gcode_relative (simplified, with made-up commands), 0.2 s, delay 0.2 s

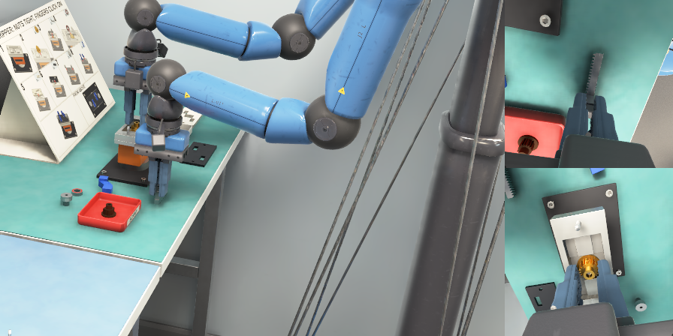R 559 0 976, 0 0 -100, 100 -1 0, 21. L 464 143 895, 0 0 -100, -100 1 0, 8. Base. Camera 120 1462 1541, 11 -91 -39, -98 -17 12

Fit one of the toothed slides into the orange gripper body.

T1 G91 G1 X-7.5 Y-35.9 Z12.7
T2 G91 G1 X11.6 Y-15.8 Z37.5 A0.0 B0.0 C0.0 S0.0
